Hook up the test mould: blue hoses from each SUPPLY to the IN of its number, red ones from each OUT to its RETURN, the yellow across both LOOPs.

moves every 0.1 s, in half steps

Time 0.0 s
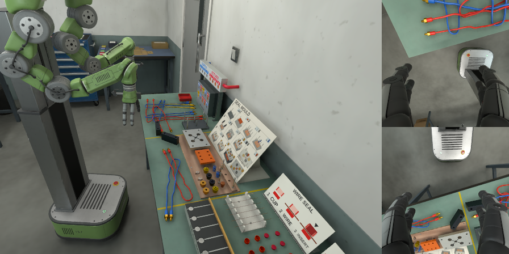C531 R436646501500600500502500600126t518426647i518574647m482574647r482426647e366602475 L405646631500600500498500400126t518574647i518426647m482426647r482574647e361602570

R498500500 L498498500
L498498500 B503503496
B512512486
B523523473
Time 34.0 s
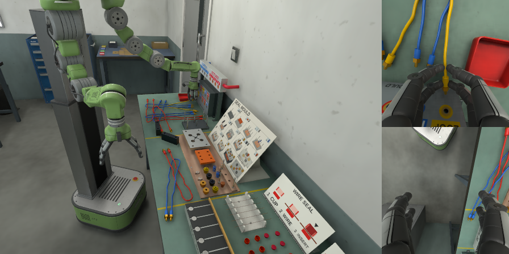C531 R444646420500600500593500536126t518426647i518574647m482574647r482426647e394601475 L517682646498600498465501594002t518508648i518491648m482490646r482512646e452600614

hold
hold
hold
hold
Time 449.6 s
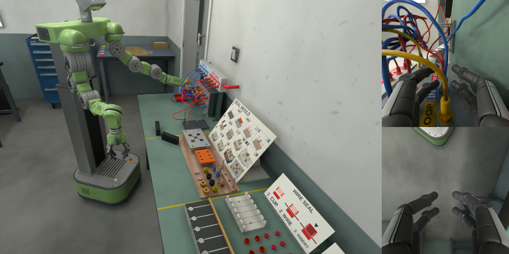C531 R421693476500600500593500536027t518479647i518521646m482522646r482479646e370642533 L524676638527506404499600506023t519520647i518480647m482480647r482519646e442640672

hold
hold
L494496502t500495500i500505500m500506500r500495500
L494496504
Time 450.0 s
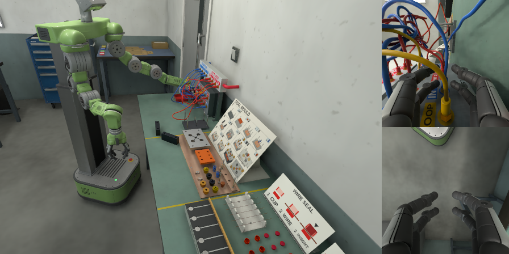C531 R421693476500600500593500536027t518479647i518521646m482522646r482479646e370642533 L523676638528506404499600506019t519517647i518482647m482482647r482518647e441640672

Lt500494500i500505500m500506500
Lt500494500i500505500m500506500r500495500
Lt500495500i500505500m500506500r500495500
Lt500494500i500505500m500501499r500495500
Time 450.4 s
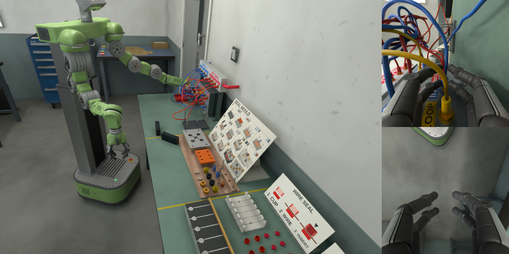C531 R421693476500600500593500536027t518479647i518521646m482522646r482479646e370642533 L523676639528506404499600506008t519511647i518487647m482486648r482513647e441640672

Lt500494500i500505500r500499500
Lt500494500i500505500r500500499
L502496500t500493499i500506499
L504496500i500507499
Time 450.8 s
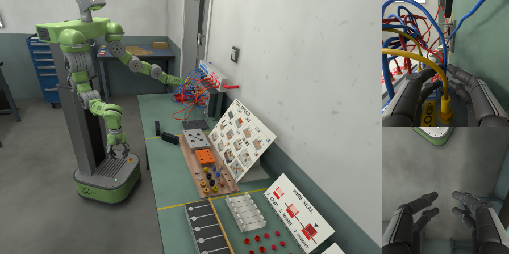C531 R421693476500600500593500536027t518479647i518521646m482522646r482479646e370642533 L524676639527506404499600506003t519508649i518489648m482485647r482513646e442639672

L508496503t500495498i500504498m500503499r500498500
L510498503t500485493i500519491m500517493r500484494
L508496503t500475485i500533480m500531483r500470484
L506496502t499469479i500541471m500539475r500463475
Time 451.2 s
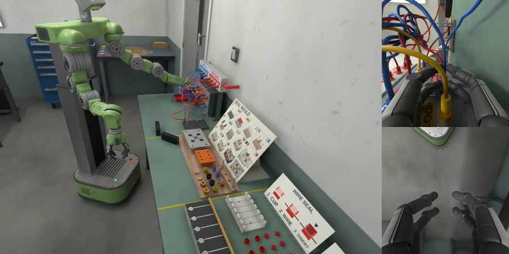C531 R421693476500600500593500536027t518479647i518521646m482522646r482479646e370642533 L524676639527506404499600506002t519507648i518489647m482487646r482510646e445636673

Lt499469480r500464476
Li500541472m500538476
Lr500465477
L508496503i500542471m500539475r500464476
L512496505t500469480
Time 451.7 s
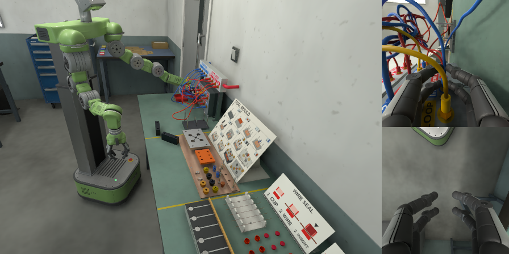C531 R421693476500600500593500536027t518479647i518521646m482522646r482479646e370642533 L524676639527506404500600506002t519507648i518489647m482487646r482509645e445636673

L512494505
hold
hold
L504496502e469550488
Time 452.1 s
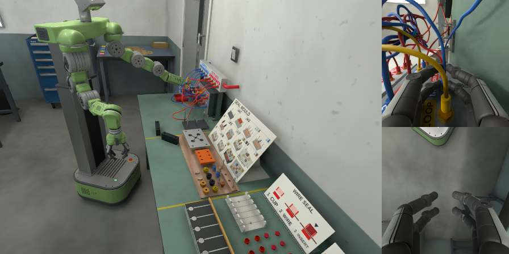C531 R420693476500600500593500536027t518479647i518521646m482522646r482479646e370642533 L524676639527506404499600506002t519507648i518489647m482487646r482509645e446634674

L494498500
L492498499500498500500
L492498499t500471482i500539474m500536478r500467479
Lt500470481i500541473m500537477r500466478
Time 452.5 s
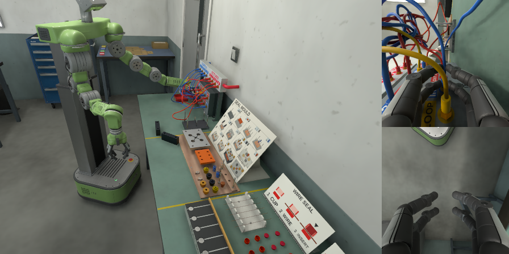C531 R421694476500600500593500536027t518479647i518521646m482522646r482479646e370642533 L524676639528506404499600506002t519507648i518489647m482487646r482509645e439646671

Lt500469480i500542471m500539475r500464476
Lm500538475
L496498500t500479486i500532480m500529483r500473484
L498498500t500497495i500510494m500510495r500493496
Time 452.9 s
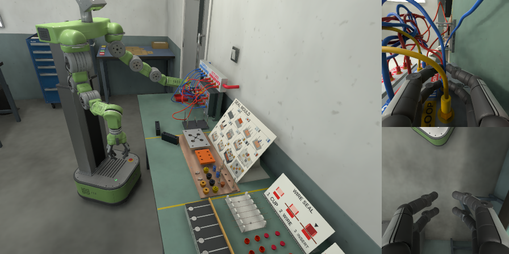C531 R421693476500600500593500536027t518479647i518521646m482522646r482479646e370642533 L524676639528506404499600506002t519508647i518490647m482487646r482510645e440645671

Lt500510499i500494499m500496500r500508501
Lt499512500i500490500m500493501r500510501
Lt499512500i500488501m500493501r500510501
Lt500506500i500493501r500506501
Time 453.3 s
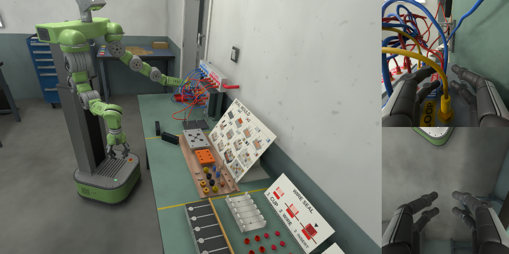C531 R421693476500600500593500536027t518479647i518521646m482522646r482479646e370642533 L524676639528506404499600506023t518520646i518481647m482481647r482519646e440645671

Lt500501500i500498500m500498500r500502500
Lm500501500r500499500
Lt500499500m500501500r500499500
Lt500499500
hold
L493500510
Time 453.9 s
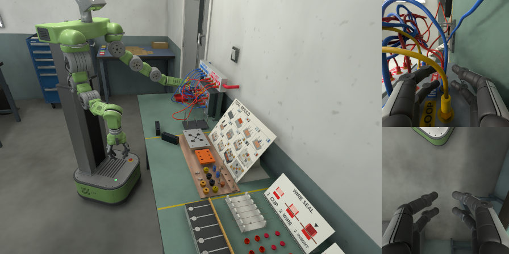C531 R421693476500600500593500536027t518479647i518521646m482522646r482479646e370642533 L524676639528506404499600506023t518520646i518480646m482481647r482519647e440645671

L487500519
L486498525
L486498529502500498500
L488496531504500498500
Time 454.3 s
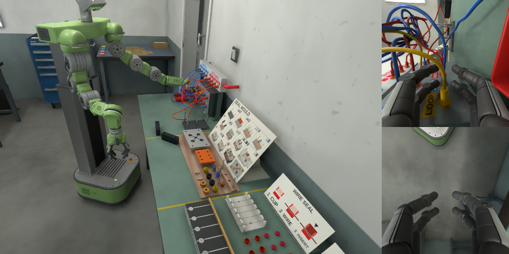C531 R421693476500600500593500536027t518479647i518521646m482522646r482479646e370642533 L522677644528507404500600507023t518519646i518480646m482481647r482519647e439645674

L488496531504500500500
L488492533508500503500
L488492533512500503500
L486488537520500505500
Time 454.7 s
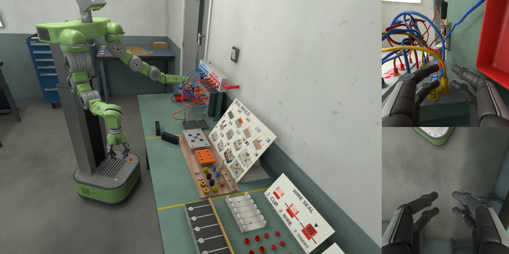C531 R421693476500600500593500536027t518479647i518521646m482522646r482479646e370642533 L520676652528513405499599513023t518519646i518480646m482481647r482519647e437645677

L481484543526500508500
L473480546530500508500
L463476548532500508500
L451470545528500508500
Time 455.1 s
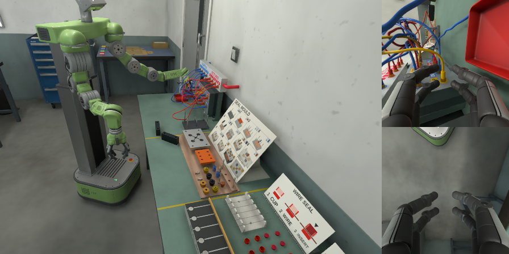C531 R421693476500600500593500536027t518479647i518521646m482522646r482479646e370642533 L514673662527535410492594534023t518519646i518480646m482481647r482519647e431648678

L439468542524500508500
Re502498498 L427466543521500509500e468518506
L425464543521502509500e469504508
L440472534518502507500
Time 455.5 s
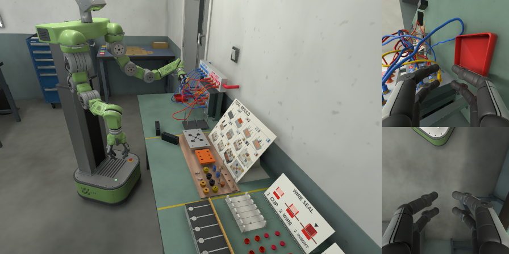C531 R421694476500600500593500536027t518479647i518521646m482522646r482479646e370641533 L501667671526550417487587548023t518519646i518480646m482481647r482519647e423651679

L458480525512502505500
L465484518508502505500
L465480516510502503500
L467482516510502503500
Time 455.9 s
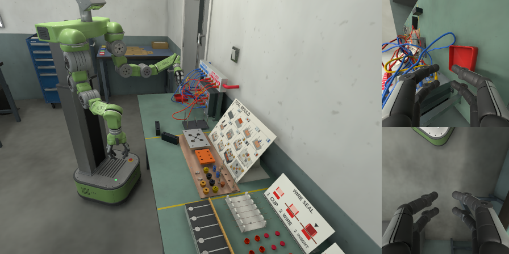C531 R421693476500600500593500536027t518479647i518521646m482522646r482479646e370641533 L492663677523559422484581556023t518519646i518480646m482481647r482519647e418640678

L473486512508502503500
L486492507
L496496502
hold
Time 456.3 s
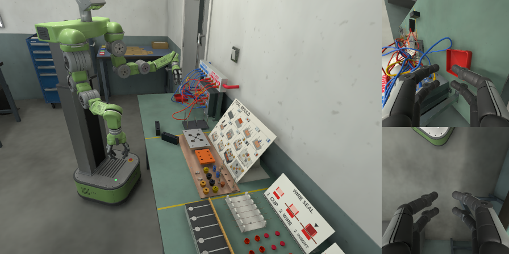C531 R421693476500600500593500536027t518479647i518521646m482522646r482479646e370641533 L488661679522562425483578560023t518519646i518480646m482481647r482519647e415634677

hold
hold
hold
hold
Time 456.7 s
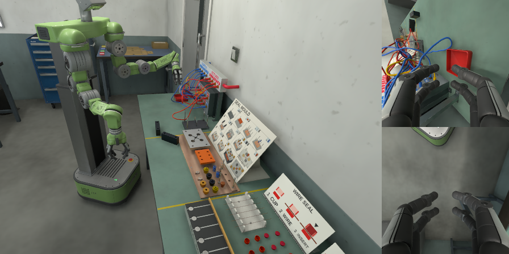C531 R421693476500600500593500536027t518479647i518521646m482522646r482479646e370641533 L488661679522562425483578560023t518519646i518480646m482481647r482519647e416634677

hold
hold
hold
hold
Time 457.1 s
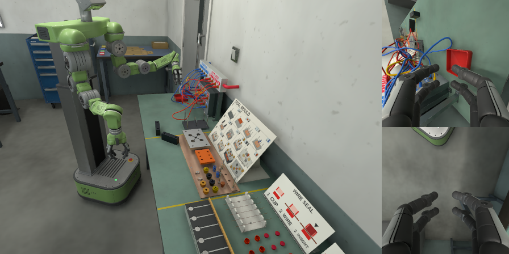C531 R421693476500600500593500536027t518479647i518521646m482522646r482479646e370641533 L488661679522562425483578560023t518519646i518480646m482481647r482519647e416634677

done
